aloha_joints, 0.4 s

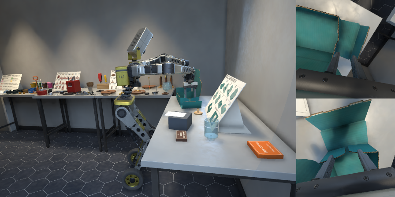R joints 93 34 -100 87 93 -81 -37, 495 -153 82, 1 1 -100, -100 0 -1, 64. L joints 108 27 -113 83 107 -77 51, 507 132 132, 2 0 -100, 0 100 0, 32. Torso joints 348. Base. Camera 221 -1571 418, -5 97 -23, 100 4 -6
[1.877, 0.471, -1.974, 1.456, 1.867, -1.341, 0.898, 0.29, 1.622, 0.587, -1.747, 1.527, 1.617, -1.415, -0.641, 0.58, 0.348, 0.000, 0.000, 0.000]

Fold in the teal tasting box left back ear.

[1.885, 0.673, -2.007, 1.481, 1.861, -1.341, 0.728, 0.44, 1.602, 0.579, -1.758, 1.513, 1.616, -1.405, -0.648, 0.59, 0.346, 0.000, 0.000, 0.000]
